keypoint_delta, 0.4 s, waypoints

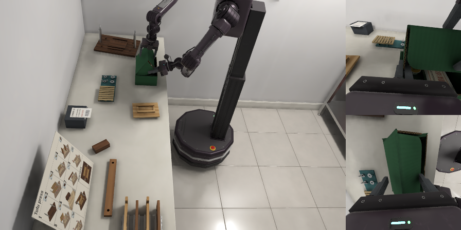R -49 1208 1709, -14 99 -1, 99 14 7, 85. L -25 1265 1609, -92 38 -6, -7 0 100, 2. Base. Camera 2180, 8 72 69, 99 -10 0

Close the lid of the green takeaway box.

R498502500535504502464494497 L500500500500500495500500504 B500500500
